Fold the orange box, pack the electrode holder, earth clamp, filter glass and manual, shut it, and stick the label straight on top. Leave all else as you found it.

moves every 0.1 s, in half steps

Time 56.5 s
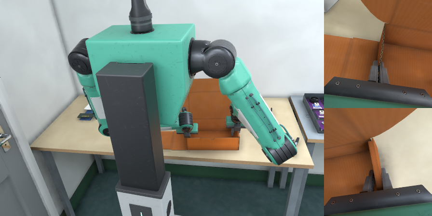C530 R575729555501595531599503487018e587668447 L512729560507582557599500488003e415681528

hold
hold
hold
hold
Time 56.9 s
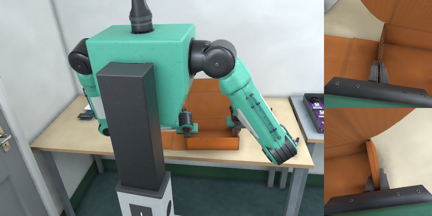C530 R575729555503595531599501487009e587668447 L512729560507582557599500488003e415681528

R496506501499502497497
R496510501
R496516501
R496522501
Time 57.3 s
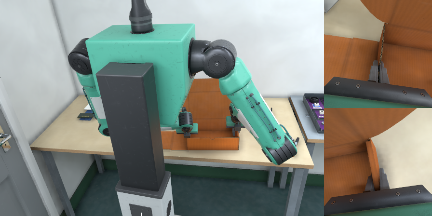C530 R576729555504595531599500487009e587668447 L512729560507582557599500488003e415681528

R496528501500502500507
R496532501
R496528499
R496528499
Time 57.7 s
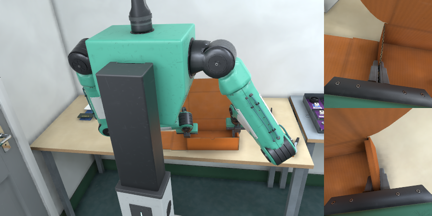C530 R575732555504595531599500487010e586669447 L512729560507582557599500488003e415681528

R496530499
R496534499
R496536499
R496538499
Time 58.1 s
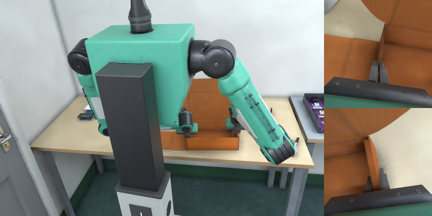C530 R575733555504595530599500487010e586669448 L512729560507582557599500488003e415680528

R496540499
hold
hold
L501500503500500500500
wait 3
